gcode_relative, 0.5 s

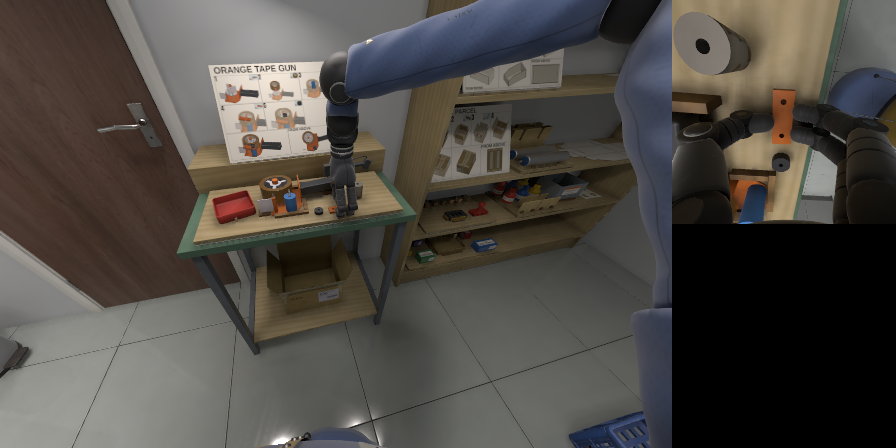R 704 8 25, 0 0 -100, -96 -29 0, 19, tips 0 -23 159, 15 19 160, -15 19 160. Base. Camera 140 0 451, 75 3 -66, 4 -100 0

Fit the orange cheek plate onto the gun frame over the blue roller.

G91 G1 X0.0 Y0.0 Z0.0 A0.0 B0.0 C0.0 S3.6
M100 (thumb) 0.0 2.9 -2.1
M100 (index) 0.0 -1.3 -1.5
M100 (middle) 0.0 -1.2 -1.4
